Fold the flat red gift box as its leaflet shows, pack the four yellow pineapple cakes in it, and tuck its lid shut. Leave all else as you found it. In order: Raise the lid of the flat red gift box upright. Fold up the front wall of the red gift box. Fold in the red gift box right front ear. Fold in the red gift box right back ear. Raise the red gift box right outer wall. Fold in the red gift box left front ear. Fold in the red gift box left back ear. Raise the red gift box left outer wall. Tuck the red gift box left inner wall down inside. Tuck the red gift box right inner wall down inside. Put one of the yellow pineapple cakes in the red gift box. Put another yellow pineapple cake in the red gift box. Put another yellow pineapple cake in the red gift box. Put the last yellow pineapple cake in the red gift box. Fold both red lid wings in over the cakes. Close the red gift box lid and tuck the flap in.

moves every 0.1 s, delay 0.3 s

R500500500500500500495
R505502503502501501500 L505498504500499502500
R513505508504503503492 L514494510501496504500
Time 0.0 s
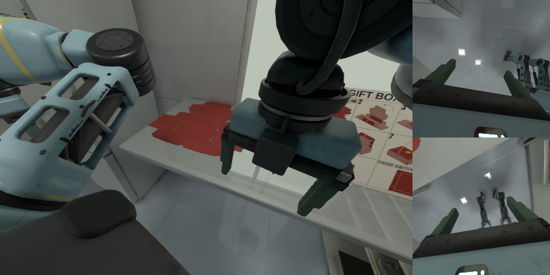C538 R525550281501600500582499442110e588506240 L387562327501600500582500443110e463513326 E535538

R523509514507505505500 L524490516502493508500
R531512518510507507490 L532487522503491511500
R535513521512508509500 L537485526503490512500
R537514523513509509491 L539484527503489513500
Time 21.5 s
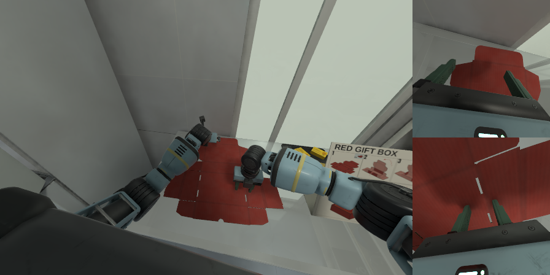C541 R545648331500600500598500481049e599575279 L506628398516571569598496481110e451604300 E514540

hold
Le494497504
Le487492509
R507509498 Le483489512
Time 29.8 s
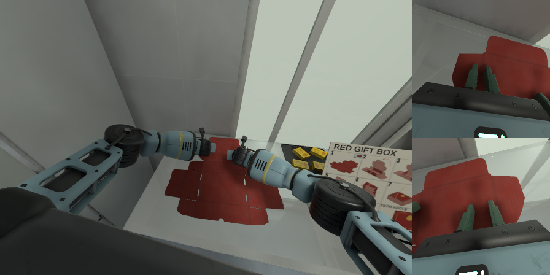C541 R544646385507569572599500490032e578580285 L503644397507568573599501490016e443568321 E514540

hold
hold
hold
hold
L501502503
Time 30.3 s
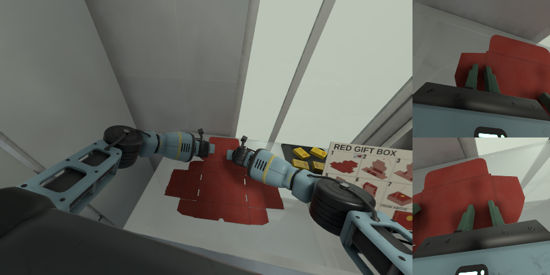C541 R545646385508569572599500490032e578580285 L502644398507568573599500490016e443568321 E514540

L501503505
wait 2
L501500502500500500518
L500490501
L499480500500500499538
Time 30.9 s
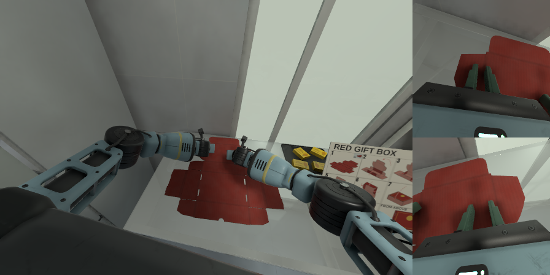C541 R545646385508569572599500490032e578580285 L502645398507568573599500490016e443569321 E514540

L498480500499500498500
L498488500498501498530
L499493502498501496500
L500496502497501493528
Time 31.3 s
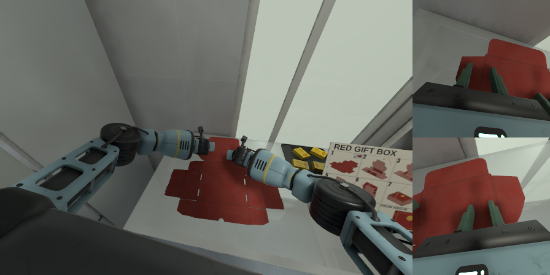C541 R545646385508569572599500490032e578580285 L502638398508568573599499490053e439565322 E514540

L499497502497501491500e487495500
L499499502497501490520
L496509502497501490500
L495518502498500491500
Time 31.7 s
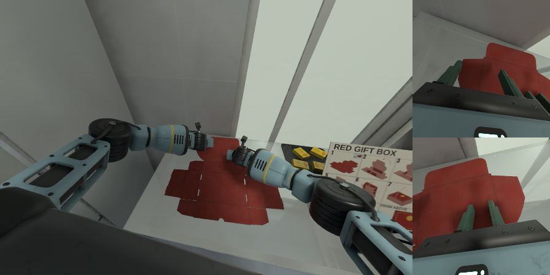C541 R545646385508569572599500490032e578580285 L501634397515569570599491488097e434562322 E514540

L496515502499500494500
hold
hold
hold
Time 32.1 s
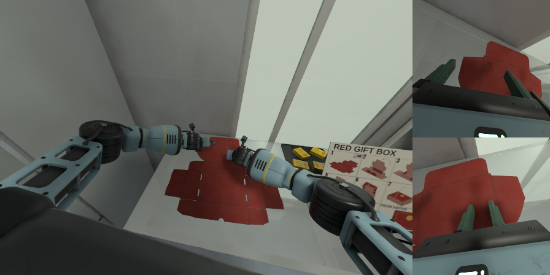C541 R545646385508569572599500490032e578580285 L500638397525569568597477488110e429566321 E514540

hold
hold
L502507501499500492500
L504510499498500484500
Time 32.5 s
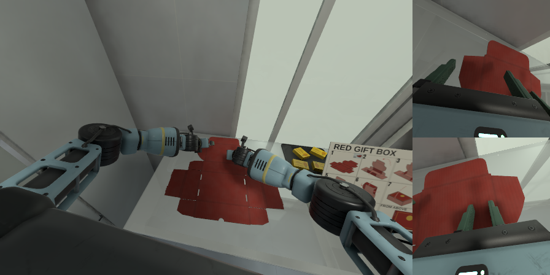C541 R545646385508569572599500490032e578580285 L499638398526568568596476488110e429566321 E514540

L505509499498500486500
L508503501499500492500
L511501501
L512500501499501501500
